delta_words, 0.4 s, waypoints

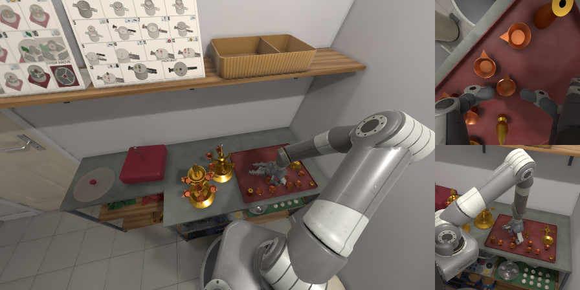R 331 864 426, -5 100 3, -83 -5 56, 47, tips 0 -36 158, 30 123 158, 0 34 160, -30 124 157. Base. Head 18 50. Camera 907, 0 77 64, 100 0 0

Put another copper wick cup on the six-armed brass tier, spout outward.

R down 15 tipaway 0t500500500i500502498m500500500r500500500 B500500500
